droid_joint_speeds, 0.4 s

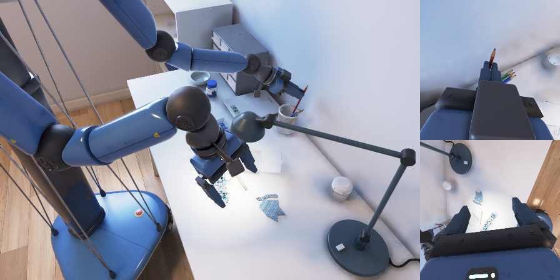R joints -16 25 97 2 -99 -139, 624 -57 1070, 38 14 -92, -36 -89 -28, 94. L joints 32 24 56 32 -24 -44, 678 527 927, 83 26 -50, 23 -97 -12, 6. Torso joints 785. Camera 727 -425 1591, -28 64 -71, 92 40 0

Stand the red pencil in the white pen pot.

[0.00, 0.00, 0.00, 0.00, 0.00, 0.00, 0.00, 0.03, 0.11, -0.49, 0.71, 0.28, -0.77, 1.00, 0.000]
